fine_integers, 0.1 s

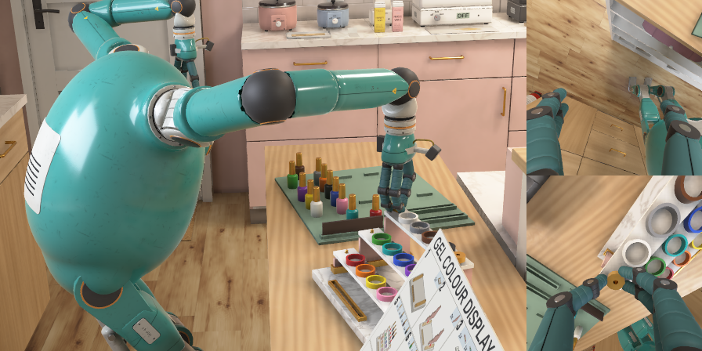R 399 -491 149, 1 0 -100, -86 -52 0, 16, tips 0 -18 145, 12 14 146, -12 17 146. L 265 349 218, 0 0 -100, 0 -100 0, 126, tips 0 75 145, 12 -74 147, -12 -74 147. Base. Camera -430 -1718 750, 38 86 -34, 91 -42 -4
39944,-49138,14899,27357,-15430,119,1600,0,-1750,14500,1152,1388,14604,-1151,1731,14617,26488,34927,21807,31401,4,-11,12610,0,7514,14545,1152,-7409,14653,-1151,-7409,14653,0,0,0

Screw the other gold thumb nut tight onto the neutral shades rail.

39882,-49031,15004,27392,-15379,104,148,0,-1053,14302,1151,986,14504,-1152,1129,14515,26461,34949,21808,31399,5,-7,12610,0,7516,14544,1151,-7410,14652,-1152,-7410,14652,7,23,0
